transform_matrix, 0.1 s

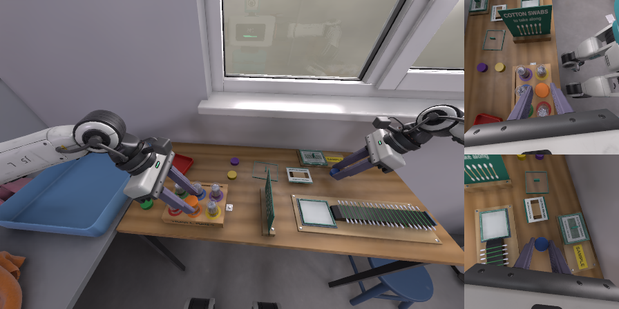R 517 -352 65, 16 39 -91, 93 -37 1, 36. L 367 130 96, 2 -43 -90, -100 -4 0, 46. Base. Camera 152 4 489, 72 3 -70, 5 -100 0
right matrix: 0.331 0.930 0.161 0.517 0.844 -0.368 0.391 -0.352 0.423 0.007 -0.906 0.065; gripper: 0.036
left matrix: 0.039 -0.999 0.015 0.367 -0.904 -0.041 -0.426 0.130 0.426 0.003 -0.905 0.096; gripper: 0.046
base: 0.000 0.000 0.000

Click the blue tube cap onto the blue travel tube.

right matrix: 0.333 0.930 0.157 0.512 0.844 -0.368 0.391 -0.324 0.421 0.003 -0.907 0.106; gripper: 0.026
left matrix: 0.038 -0.999 0.016 0.367 -0.905 -0.041 -0.424 0.130 0.425 0.002 -0.905 0.096; gripper: 0.051
